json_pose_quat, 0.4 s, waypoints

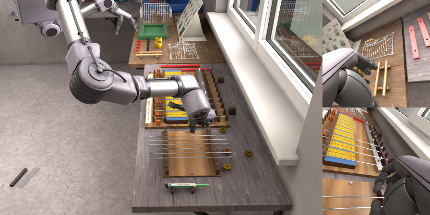R 371 -449 81, -1 19 -98, 85 51 9, 4, tips 15 33 108, 22 60 109, 5 43 74, -11 40 66, -27 37 59. L 487 386 190, 0 0 -100, -100 0 0, 96, tips 15 12 123, 26 -105 124, 5 -106 125, -16 -106 122, -40 -102 103. Base. Camera -185 -1173 743, 42 73 -53, 86 -50 -1
{"right": {"position": [0.371, -0.449, 0.081], "rotation": [0.050, -0.488, -0.868, -0.081], "gripper": 0.004, "thumb": [0.015, 0.033, 0.108], "index": [0.022, 0.060, 0.109], "middle": [0.005, 0.043, 0.074], "ring": [-0.011, 0.040, 0.066], "little": [-0.027, 0.037, 0.059]}, "left": {"position": [0.487, 0.386, 0.190], "rotation": [0.000, 0.706, -0.708, 0.000], "gripper": 0.096, "thumb": [0.015, 0.012, 0.123], "index": [0.026, -0.105, 0.124], "middle": [0.005, -0.106, 0.125], "ring": [-0.016, -0.106, 0.122], "little": [-0.040, -0.102, 0.103]}, "base": [0.000, 0.000, 0.000]}

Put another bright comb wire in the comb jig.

{"right": {"position": [0.322, -0.518, 0.054], "rotation": [0.034, -0.485, -0.867, -0.110], "ring": [-0.011, 0.040, 0.065], "little": [-0.027, 0.037, 0.058]}, "left": {"rotation": [0.000, 0.706, -0.708, -0.001]}}
